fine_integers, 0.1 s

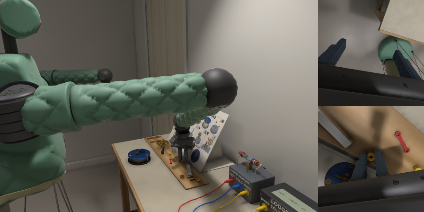R 715 29 24, 0 0 -100, -67 74 0, 17. L 460 504 212, 0 0 -100, 0 -100 0, 100. Base. Camera 178 -965 615, 37 89 -26, 92 -40 -5
71452,2894,2373,11311,-29308,-14,1661,46049,50423,21217,31381,16,51,9962,0,0,0

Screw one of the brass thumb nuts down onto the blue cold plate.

70678,3395,4512,11689,-29143,-10,0,46045,50444,21209,31379,16,55,9962,5,-6,0
